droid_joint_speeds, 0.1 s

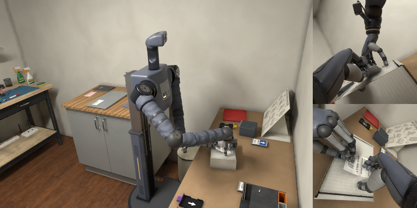R joints 54 25 -71 76 87 -57 -51, 534 -28 891, 2 1 -100, 3 100 1, 45, tips 15 16 125, 21 76 125, 4 76 125, -13 78 122, -27 80 109. L joints 6 2 -66 81 -94 -79 100, 461 -18 907, 86 20 -47, -46 -11 -88, 0, tips 15 -41 124, 21 -52 125, 4 -52 125, -12 -48 121, -28 -49 109. Torso joints 798. Base. Camera 730 -1289 1789, -43 81 -41, 89 44 -7

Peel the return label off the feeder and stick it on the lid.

[0.00, 0.00, 0.00, -0.01, 0.00, 0.00, -0.01, 0.50, 0.000, 0.000, 0.000, 0.000, 0.000, 0.000, 0.000, 0.012, 0.000, 0.000, 0.000, 0.000, 0.000, 0.000, 0.000, 0.02, 0.00, 0.02, -0.02, 0.02, 0.02, 0.02, 0.99, -0.005, 0.031, 0.005, 0.000, -0.026, 0.005, 0.000, -0.020, 0.005, 0.000, 0.000, 0.000, 0.000, -0.010, 0.000, 0.000, 0.000, 0.000, 0.00]
